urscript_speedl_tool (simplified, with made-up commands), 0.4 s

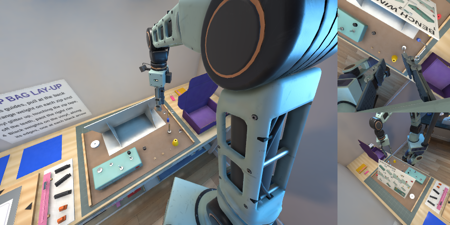R -42 404 411, -2 99 -11, 20 11 97, 46. Base. Camera 1525, 0 75 66, 100 0 0

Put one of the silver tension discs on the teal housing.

speedl(in_tool([-0.194, -0.003, 0.130, -0.08, -0.02, -0.52]), a=5)
rq_move(170)
set_base([0.000, 0.000, 0.000])
